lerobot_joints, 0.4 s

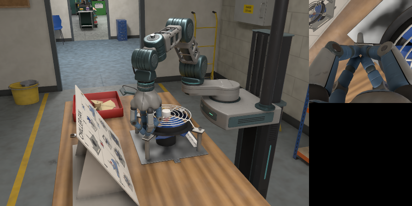R joints 15 -62 36 73 0 71 -135, 534 300 128, 0 0 -100, -100 -5 0, 6, tips 0 -12 157, 12 0 158, 0 13 158, -13 0 158. Torso joints 597. Base. Camera 723 1159 597, -23 -90 -38, -97 25 -1
{"j1.pos": 15.0, "j2.pos": -62.4, "j3.pos": 36.0, "j4.pos": 73.3, "j5.pos": -0.5, "j6.pos": 70.9, "j7.pos": -134.9, "grip.pos": 4, "thumb_x.pos": 0.0, "thumb_y.pos": -12.4, "thumb_z.pos": 157.1, "index_x.pos": 12.4, "index_y.pos": 0.0, "index_z.pos": 157.5, "middle_x.pos": 0.0, "middle_y.pos": 12.8, "middle_z.pos": 158.1, "ring_x.pos": -12.7, "ring_y.pos": 0.0, "ring_z.pos": 157.9, "t1.pos": 597.5, "forward.pos": 0.0, "left.pos": 0.0, "turn_left.pos": 0.0}

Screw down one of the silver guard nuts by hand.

{"j1.pos": 16.0, "j2.pos": -63.9, "j3.pos": 36.8, "j4.pos": 73.4, "j5.pos": 0.3, "j6.pos": 69.6, "j7.pos": -165.8, "grip.pos": 3, "thumb_x.pos": 0.0, "thumb_y.pos": -11.7, "thumb_z.pos": 156.7, "index_x.pos": 11.1, "index_y.pos": 0.0, "index_z.pos": 157.2, "middle_x.pos": 0.0, "middle_y.pos": 10.9, "middle_z.pos": 157.3, "ring_x.pos": -11.9, "ring_y.pos": 0.0, "ring_z.pos": 157.3, "t1.pos": 597.5, "forward.pos": 0.0, "left.pos": 0.0, "turn_left.pos": 0.0}
